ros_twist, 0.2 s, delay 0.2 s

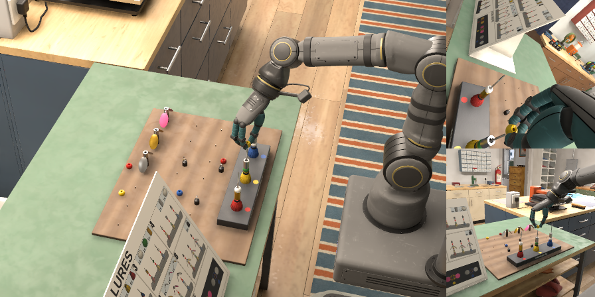R 411 50 150, 0 0 -100, 65 76 0, 6, tips 13 30 104, 20 51 105, 5 47 105. Base. Camera 215 1253 1232, 15 -72 -67, -97 -23 3

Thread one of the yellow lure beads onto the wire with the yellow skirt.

twist: {linear: {x: 0.003, y: 0.002, z: -0.074}, angular: {x: 0.00, y: 0.00, z: 0.00}}
gripper: {position: 0.000}
thumb: {thumb_x: 0.000, thumb_y: 0.000, thumb_z: 0.000}
index: {index_x: 0.000, index_y: 0.000, index_z: 0.000}
middle: {middle_x: 0.000, middle_y: 0.000, middle_z: 0.000}
cmd_vel: {linear: {x: 0.000, y: 0.000}, angular: {z: 0.00}}
